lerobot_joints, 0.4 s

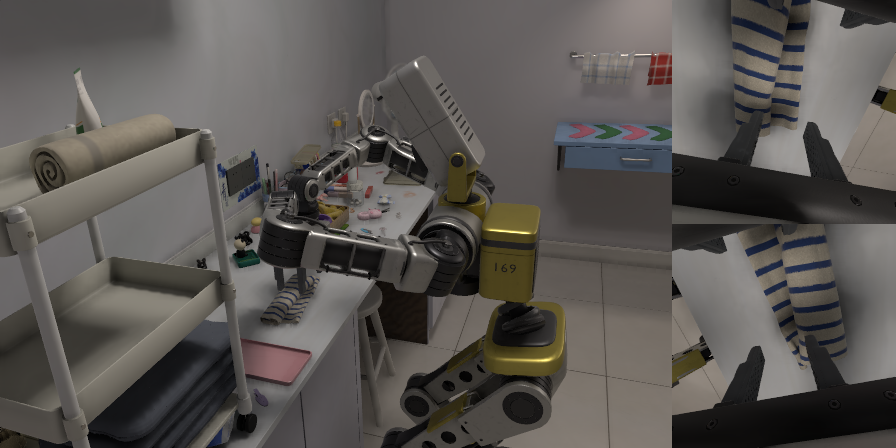R joints 112 12 -106 91 112 -79 -15, 419 7 841, 0 0 -100, 100 -1 0, 46. L joints 112 34 -106 105 107 -82 -24, 420 115 840, 0 0 -100, -100 2 0, 46. Torso joints 235. Base. Camera -159 1219 1492, 35 -86 -37, -93 -36 -6
{"right_j1.pos": 112.3, "right_j2.pos": 11.6, "right_j3.pos": -105.7, "right_j4.pos": 91.2, "right_j5.pos": 112.1, "right_j6.pos": -79.2, "right_j7.pos": -14.7, "right_grip.pos": 41, "left_j1.pos": 112.2, "left_j2.pos": 33.7, "left_j3.pos": -106.1, "left_j4.pos": 104.6, "left_j5.pos": 107.1, "left_j6.pos": -82.4, "left_j7.pos": -23.8, "left_grip.pos": 41, "t1.pos": 234.8, "forward.pos": 0.0, "left.pos": 0.0, "turn_left.pos": 0.0}

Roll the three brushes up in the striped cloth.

{"right_j1.pos": 109.5, "right_j2.pos": 10.0, "right_j3.pos": -106.6, "right_j4.pos": 83.0, "right_j5.pos": 110.7, "right_j6.pos": -80.2, "right_j7.pos": -22.6, "right_grip.pos": 18, "left_j1.pos": 110.4, "left_j2.pos": 29.8, "left_j3.pos": -107.9, "left_j4.pos": 96.4, "left_j5.pos": 106.6, "left_j6.pos": -80.9, "left_j7.pos": -26.4, "left_grip.pos": 16, "t1.pos": 235.0, "forward.pos": 0.0, "left.pos": 0.0, "turn_left.pos": 0.0}
